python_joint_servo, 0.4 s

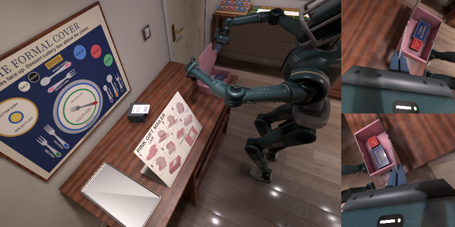R joints 99 37 -105 65 132 -63 -58, 608 -164 176, 13 58 -81, 97 -24 -2, 2. L joints 93 37 -94 64 123 -67 -55, 611 159 176, 12 -58 -81, -97 -23 2, 2. Torso joints 380. Base. Camera 182 1040 978, 41 -51 -76, -85 -51 -11
right.servo_j([1.725, 0.650, -1.834, 1.142, 2.295, -1.099, -1.010])
right.gripper.move(0.002)
left.servo_j([1.624, 0.643, -1.641, 1.120, 2.147, -1.172, -0.966])
left.gripper.move(0.002)
torso.move(0.380)
base.move(0.000, 0.000, 0.000)

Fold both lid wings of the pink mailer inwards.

right.servo_j([1.983, 0.731, -2.135, 1.616, 1.934, -0.675, -0.073])
right.gripper.move(0.000)
left.servo_j([1.808, 0.775, -1.878, 1.603, 1.764, -0.803, -0.030])
left.gripper.move(0.000)
torso.move(0.381)
